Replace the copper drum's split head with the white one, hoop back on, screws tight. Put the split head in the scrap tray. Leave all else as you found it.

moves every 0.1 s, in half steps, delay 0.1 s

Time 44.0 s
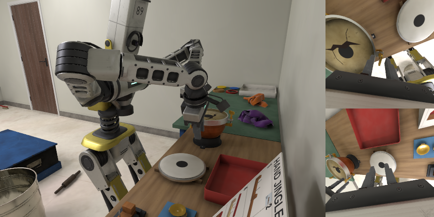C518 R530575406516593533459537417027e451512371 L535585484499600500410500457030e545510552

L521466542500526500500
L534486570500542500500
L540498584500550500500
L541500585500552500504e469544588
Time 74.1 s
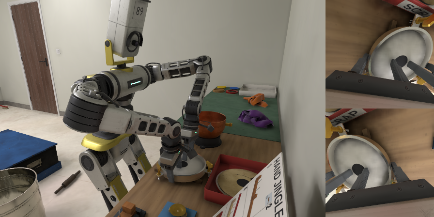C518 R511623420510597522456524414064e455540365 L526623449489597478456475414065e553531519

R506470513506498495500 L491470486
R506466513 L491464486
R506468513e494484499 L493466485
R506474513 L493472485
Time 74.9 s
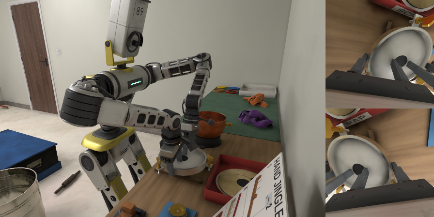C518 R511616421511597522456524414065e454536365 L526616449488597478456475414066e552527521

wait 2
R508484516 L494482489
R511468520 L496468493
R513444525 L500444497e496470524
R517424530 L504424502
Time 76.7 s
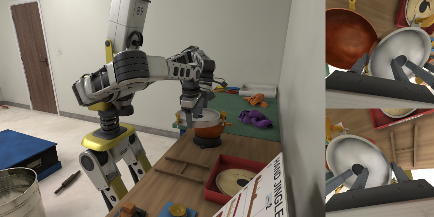C518 R532583455510597521456523413066e482517388 L547582484488597478456475414066e544520567

R560494608 L549496579
R560496608 L549498579
R556500599 L542504569
R544506585 L533510556
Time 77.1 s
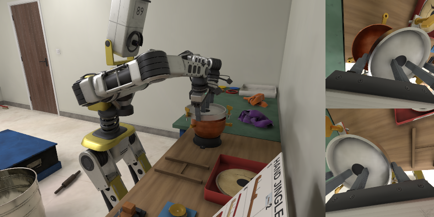C518 R545583475510597521456523413066e496519407 L560583504488597478456475414066e537528582

R527516555 L516520526
R513524528 L500526500e495504507
R506520516 L493522488
R503508516 L491512486
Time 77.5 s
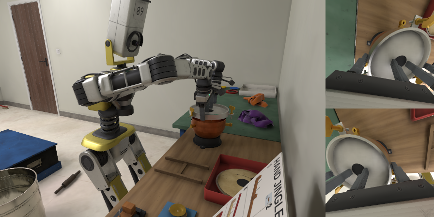C518 R550588484511597521456524413066e500523416 L565588513488597478457475414066e534532587

R504500517
hold
hold
hold
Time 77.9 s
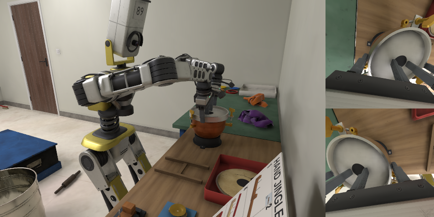C518 R550590485511597521456524413066e501524417 L565590513488597478456475414066e534532587

hold
R503496516 L491498486
R503500516 L491502486
R504504517 L493506488
R506506516 L493508488
R504508515 L491510486
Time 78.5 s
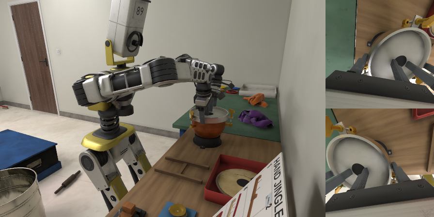C518 R550592485511597521456524413066e501525417 L565591513488597478456475414066e534533587

R503506516 L490510488
R503504516 L490508488
R506502516 L491504486
R506500516 L491502486
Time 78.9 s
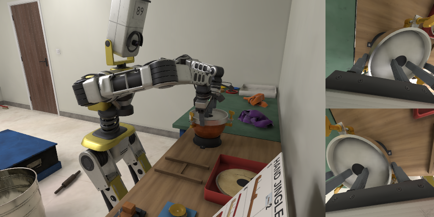C518 R550594485511597521456524413066e501526417 L565594513488597478456475414066e534533587

hold
hold
hold
R503498513 L494496489
R500498510 L496496495
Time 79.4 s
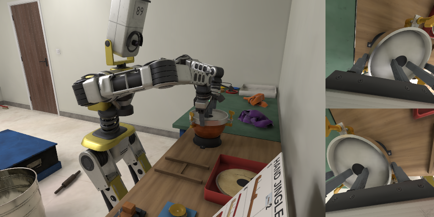C518 R550594485511597521456524413065e501526417 L565594513488597478456475414066e534533587

R497498503 L500496500
R495498497 L502498506
R495498491 L504498507
R495496491 L502496509
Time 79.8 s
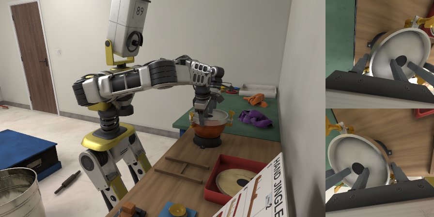C518 R549594484512596524457527414062e500526414 L566594514487596475456472414062e533534587

R498484494 L502486506
R500466497 L501470502
R500446500 L500450500
R499432496500500500496 L502436499502500499497
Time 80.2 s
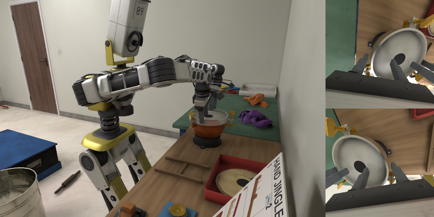C518 R549590483512596524457527414062e500524413 L566591515487596475456472415062e533534588

R494438474 L507434486503500497500
R487456446503500500495 L514440470507500496494e522458467
R481474417504500499500 L528450443515500493500
R476486395504500499494e448492411 L539458421522500489493
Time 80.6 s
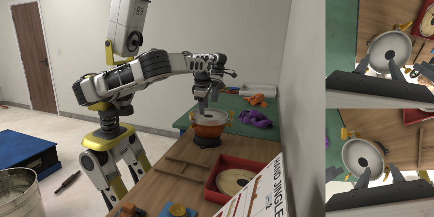C518 R547577475513596526457529414053e495519407 L568576511490597479456477413053e535529585

R474492387504500499500 L543462410524500488500
R473494385504500499494 L541462415521500488500
R473494385 L534470434518500490500
R474492387502500499494 L524480454512500493500
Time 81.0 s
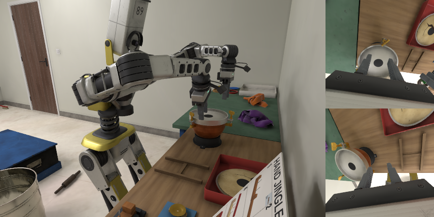C518 R541575450514595529457532416041e482519388 L577567492498600496454495411046e545516562

R473492388503500497500 L514490476
R473492388504500499494 L505496493502500499497
R474492387504500499500
R475492391504500499497
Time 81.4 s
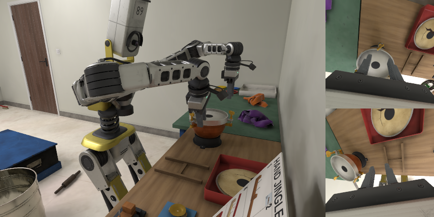C518 R535573426516594532458535417029e466523373 L580565488500600500454500411043e547513552

R479494411
R485496437
R493498469500500500500e479498494
R500500490
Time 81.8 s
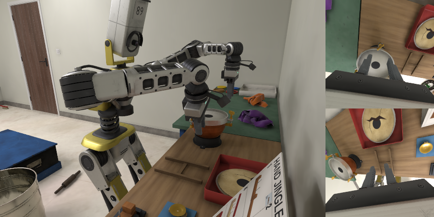C518 R531572409517593533458537417026e454527367 L580565488500600500454500411043e547513552

hold
R500500500
hold
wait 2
L505524496500532500500
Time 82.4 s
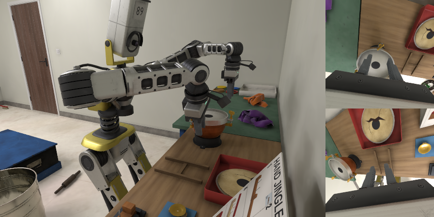C518 R531572408517593533458537417026e453526367 L580565488500600500454500411043e547513552

L511548494500566500500
L515564493500582500500e513530494
L515568493499582498500e513530494
L507562496500554500500e510528497
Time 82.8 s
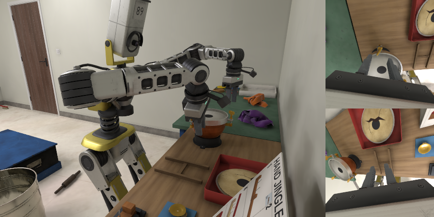C518 R531572408517593533458537417026e453526367 L582574487500600500423500436043e549517551

L503550500500520500500
L500528500
hold
L500500500
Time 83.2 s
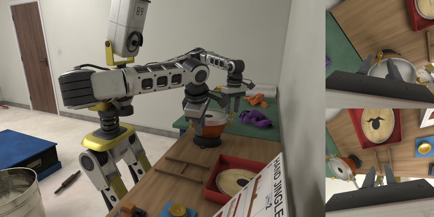C518 R531572408517593533458537417026e453526367 L583585486500600500410500456043e551522550

L500500500500500500500
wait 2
L502500499500496500460
L503500500500500500460
L501500502500538500468
L500500500500580500500
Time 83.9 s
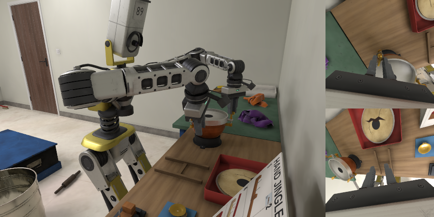C518 R531572408517593533458537417026e454526367 L583585486500600500411500455017e551522550

L500500500500600500500
L501500502500596500500e501504502
L501500502500560500500
L501500502500522500532
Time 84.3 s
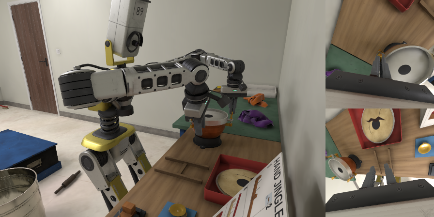C518 R531572408517593533458537417026e453526367 L583585486500600500402500520004e551524551

hold
hold
hold
hold
hold
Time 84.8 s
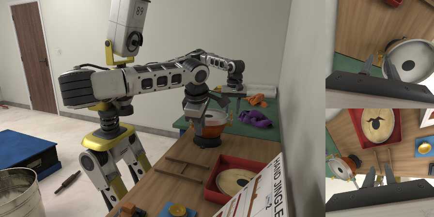C518 R531572408517593533458537417026e454526367 L583585486500600500404500529036e551524551

L523500515500498500500
L544500526500496500500
L548500508500494500500
L536500478500494500500
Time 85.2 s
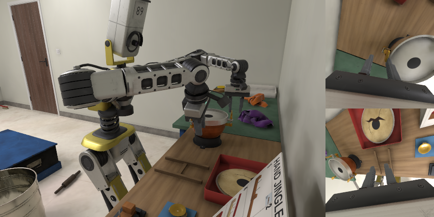C518 R531572408517593533458537417026e453526367 L588585490499600500404499527037e551525551

L517500458500492497500
L491500448500494497500
L470500463499494498500
L458500490499494498500
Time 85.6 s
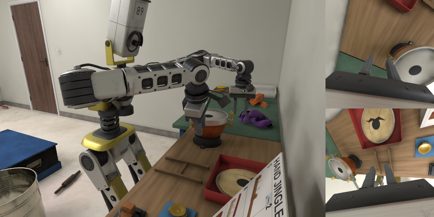C518 R531572408517593533458537417026e454526367 L590585481500600500403500523036e553525543

L468500527500494500500
L483500548500494503500
L509502552500492503500
L533502543501492502500
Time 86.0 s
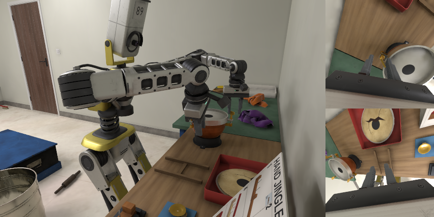C518 R531572408517593533458537417026e453526367 L585585486500600499402500518036e552525549

L539502507500494500500
L534500472502494499500
L512500451502494499500e506494451
L487500449499494498500e504492463
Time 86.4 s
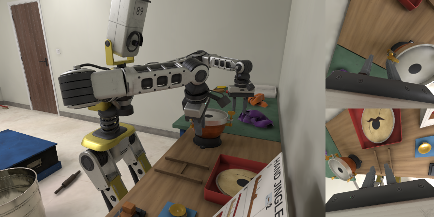C518 R531572408517593533458537417026e454526367 L592585487500600500401499513036e552526548

L467500470499494498500e498488491
L459500500500494500500e494490521
L470500533498494501500
L488500551500494500500
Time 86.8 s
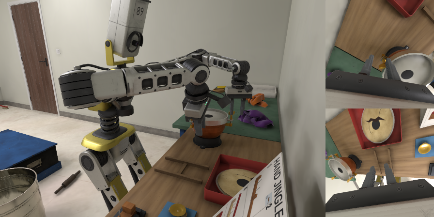C518 R531572408517593533458537417026e454526367 L586585483500600500400500509035e552524545

L515500553501494502500
L535500533501494502500
L539502494501494502500
L533500465500494500500
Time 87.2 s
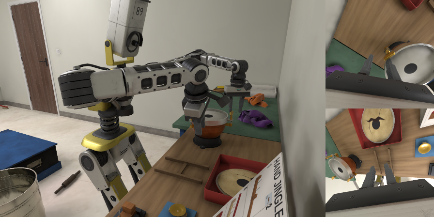C518 R531572408517593533458537417026e453526367 L590585491500600500400500504037e551525552

L506500451499494498500
L482500453499492498500
L464500478500494500500
L459500510500494500500
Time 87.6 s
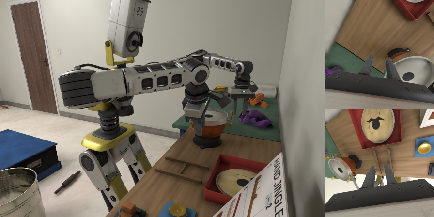C518 R531572408517593533458537417026e454526367 L590585482500600500400500499035e553525544

L472500538500494500500
L493500555500494500500
L519502549501494502500
L539502522500494500500
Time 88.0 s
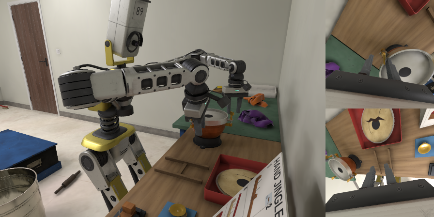C518 R531572408517593533458537417026e453526367 L586585490501600500400501495036e551524552

L540502485500492500500
L528500459500492500500e509496448
L501500450500494500500e506492454
L477500457500494500500
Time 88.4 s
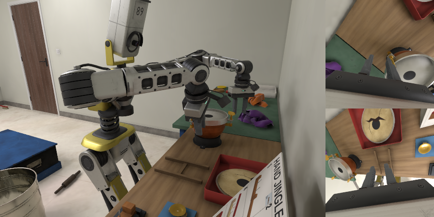C518 R531572408517593533458537417026e454526367 L592586486500600500401500490036e552525547

L461500488500494500500
L460500517499494498500
L476500543500494500500
L497500557501494502500
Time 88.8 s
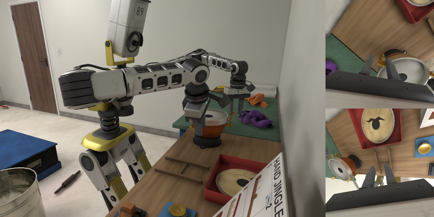C518 R531572408517593533458537417026e454527367 L586586485501600499401501485035e552524548

L523502543501494502500
L539502512500494500500
L540502480500494500500
L526500456500494500500
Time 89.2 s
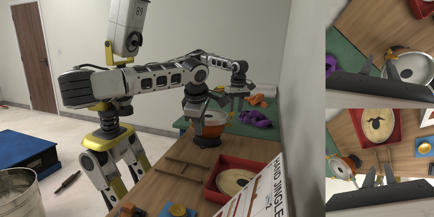C518 R531572408517593533458537417026e453526367 L590586491500600500402500480036e551525552

L498500450499494498500
L472500463500494500494
L455500496500494500500
L450500518499494498500e489484540
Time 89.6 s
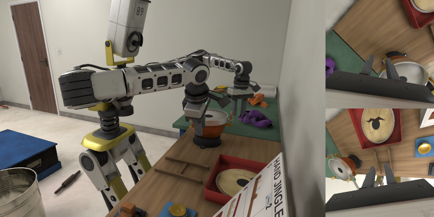C518 R531572408517593533458537417026e454527367 L589586483500600500403500476029e552525545

L465500521
L485500513501498502500
hold
hold
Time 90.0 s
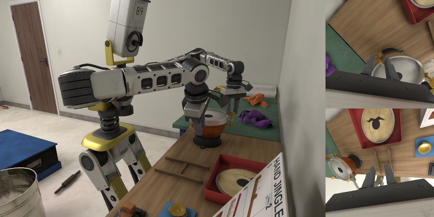C518 R531572408517593533458537417026e453526367 L583586486500600500403500474030e551523551

L500500500
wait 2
L494472499
L482448500500498500500
L443456497500496500500
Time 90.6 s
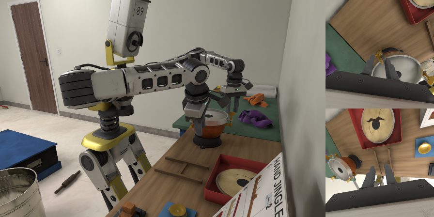C518 R531572408517593533458537417026e453526367 L582582486500600500404500474030e551522551

L408484495500492500500
L394498494500492500500
L391500494501492502507
L391500494501490502500e489478509
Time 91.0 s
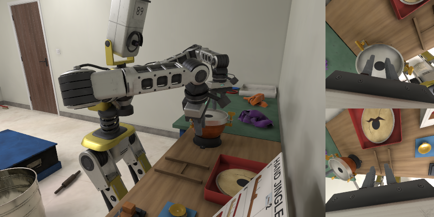C518 R531572408517593533458537417026e453526367 L563578485501600500405501469032e548518555

L391502494498490501505
L392506495498490501500
L404512496501492502500
L441526497501496502500
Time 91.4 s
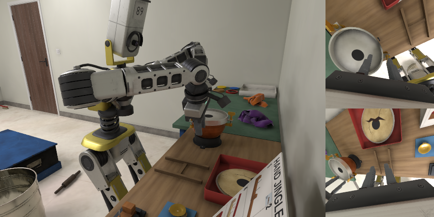C518 R531572408517593533458537417026e454526367 L540579484501600500408501462042e546514556

L477538498
L497530500
hold
hold
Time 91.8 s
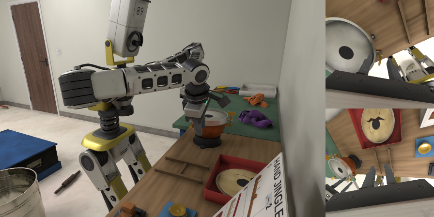C518 R531572408517593533458537417026e454526367 L534585484500600500408500461042e547515553

hold
L500500500
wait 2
L499500498500490500460
L500500497500488500460
L502500499500530500475e499498498
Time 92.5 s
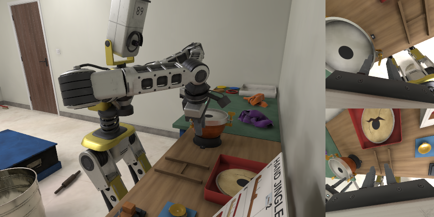C518 R531572408517593533458537417026e454526367 L534585484500600500409500458025e547515553

L500500500500578500500
L500500500500600500500
L500500500500596500500
L500500500500560500500
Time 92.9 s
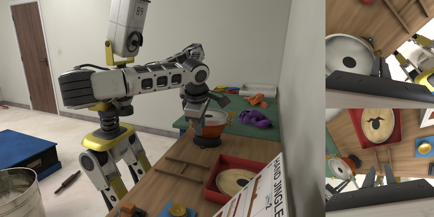C518 R531572408517593533458537417026e453526367 L534585484500600500400500502004e548516553

L500500500500522500532
hold
hold
hold
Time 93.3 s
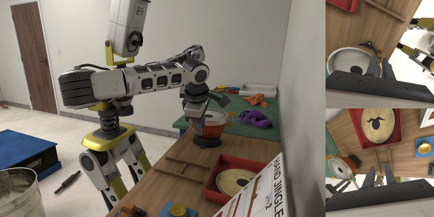C518 R531572408517593533458537417026e453526367 L534585484500600500404500529033e548518554

hold
hold
L524500517500494500500e494500521
L544502528500488500500
L547500510500484500500
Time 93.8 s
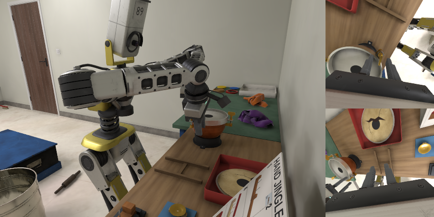C518 R531572408517593533458537417026e453526367 L536585485500600500404500527036e548518555

L537502482500484500500
L520500458500484500500
L496500451500484500500
L474500465499484498500
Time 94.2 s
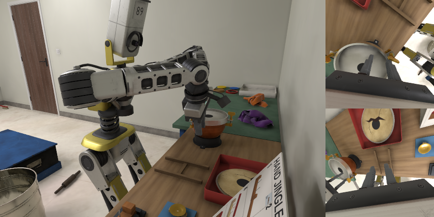C518 R531572408517593533458537417026e454526367 L544585483499600500401499516036e549519554

L460500489500486500500
L464500522500486500500
L476500546500484500500e487494544
L500500554500484500500
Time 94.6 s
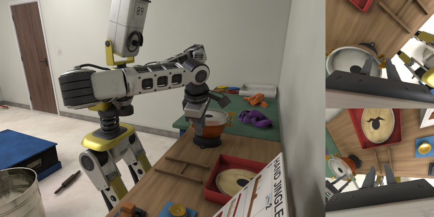C518 R531572408517593533458537417026e454526367 L538585480500600500400500505035e549517550

L524500548501484502500
L538502515501484502500
L540502483500486500500
L523500458500486500500
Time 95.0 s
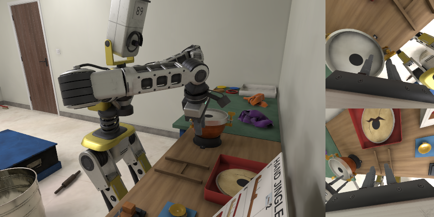C518 R531572408517593533458537417026e453526367 L541585488500600500400500492037e547518559

L499500452500484500500
L476500465499484498500
L461500491499484498500
L461500522498484501500e491488518
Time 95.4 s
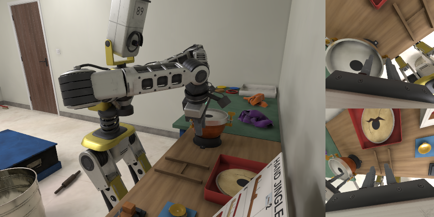C518 R531572408517593533458537417026e454526367 L542585481500600501402500481035e549517551

L471500547500484500500
L494502556501486502500
L520500543501486502500
L537500511501486502500
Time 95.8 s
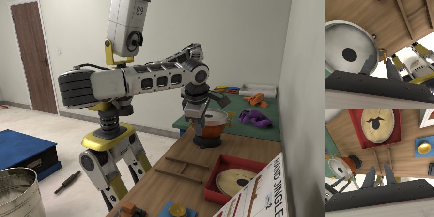C518 R531572408517593533458537417026e453526367 L537585488500600499405500470036e546516558

L542500481502484499500
L525502461500484500500
L505500452499484498500
L478500467499484498500
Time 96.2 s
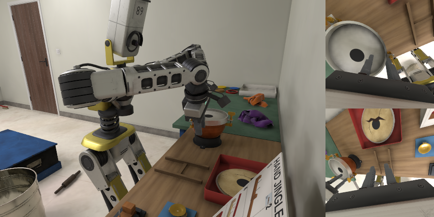C518 R531572408517593533458537417026e454526367 L543585486499600500409499459036e547517557

L458500493500484500500
L457500523500486500500
L467500545500486500500e483494542
L489500553500484503500
